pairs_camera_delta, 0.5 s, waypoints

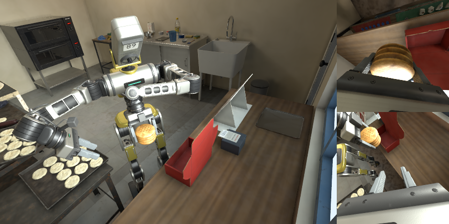R -266 140 660, 61 44 66, 46 48 -75, 43. L -105 110 861, 26 94 22, 89 -33 32, 91. Base. Camera 865, -9 -81 -57

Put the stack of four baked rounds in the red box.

R: position x=+0 y=+0 z=+0 | L: position x=+0 y=+0 z=+0 grip=-11 | base forward=+8 left=+0 turn_left=+5.9
